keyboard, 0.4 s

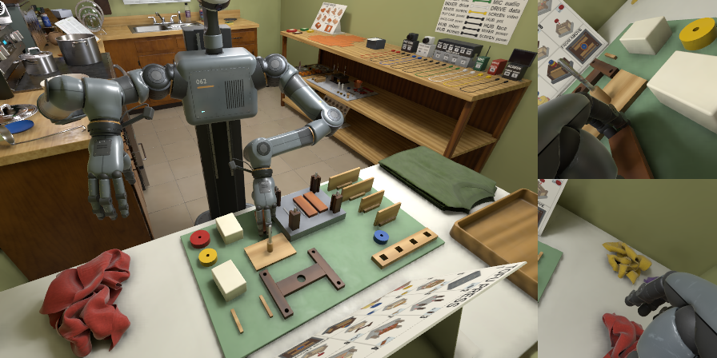R -329 419 494, 0 100 -1, 15 -1 -99, 96, tips 17 -13 122, 29 106 123, 6 107 125, -18 107 121. L -23 648 645, 1 100 -2, -20 2 98, 92, tips 16 6 123, 29 -103 124, 6 -103 125, -13 -41 60. Camera 672, 0 60 80, 100 0 0

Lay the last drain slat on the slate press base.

L> d1 r14 x15 ring 0 -1 -2
